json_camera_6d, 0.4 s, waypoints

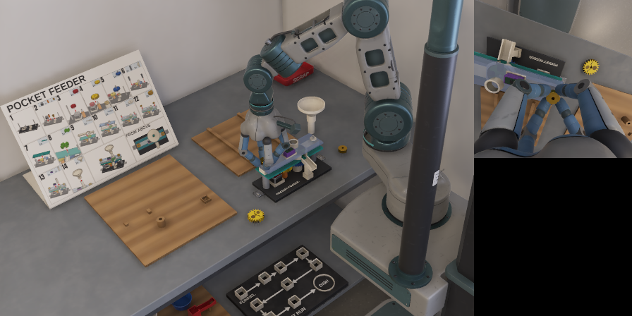R 72 4 1663, 7 78 63, -98 16 -9, 19, tips 0 -19 156, 19 0 157, 0 19 156, -19 0 157. Base. Camera 1148, -8 -78 -62
{"arm": {"position": [0.072, 0.004, 1.663], "rotation": [0.172, 0.608, -0.775, -0.982, 0.164, -0.089], "gripper": 0.019, "thumb": [0.000, -0.019, 0.156], "index": [0.019, 0.000, 0.157], "middle": [0.000, 0.019, 0.156], "ring": [-0.019, 0.000, 0.157]}, "base": [0.000, 0.000, 0.000]}

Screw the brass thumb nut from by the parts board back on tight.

{"arm": {"position": [0.072, 0.004, 1.663], "rotation": [-0.672, 0.504, -0.543, -0.737, -0.377, 0.562], "gripper": 0.004, "thumb": [0.000, -0.009, 0.151], "index": [0.001, 0.000, 0.148], "middle": [0.000, 0.004, 0.148], "ring": [-0.001, 0.000, 0.148]}, "base": [0.000, 0.000, 0.000]}
